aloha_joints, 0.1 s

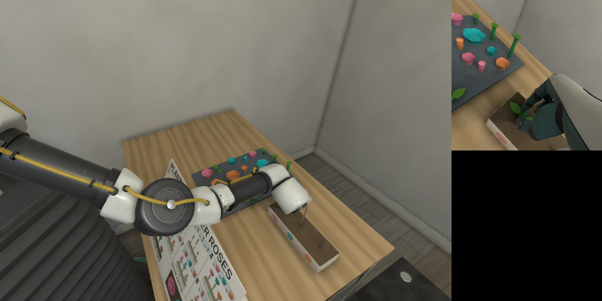R joints 14 49 48 71 -41 -18, 410 -646 72, 7 16 -98, 93 -37 1, 2, tips 16 34 124, 16 58 126, 6 43 72, -10 41 64, -21 39 58. Torso joints 449. Base. Camera -77 -642 697, 71 31 -63, 36 -93 -5
[0.252, 0.856, 0.831, 1.231, -0.723, -0.321, 0.02, 0.016, 0.034, 0.124, 0.016, 0.058, 0.126, 0.006, 0.043, 0.072, -0.010, 0.041, 0.064, -0.021, 0.039, 0.058, 0.449, 0.000, 0.000, 0.000]

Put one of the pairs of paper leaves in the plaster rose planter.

[0.267, 0.848, 0.808, 1.230, -0.720, -0.339, 0.00, 0.015, 0.035, 0.124, 0.016, 0.056, 0.125, 0.006, 0.043, 0.072, -0.010, 0.041, 0.064, -0.021, 0.039, 0.057, 0.449, 0.000, 0.000, 0.000]
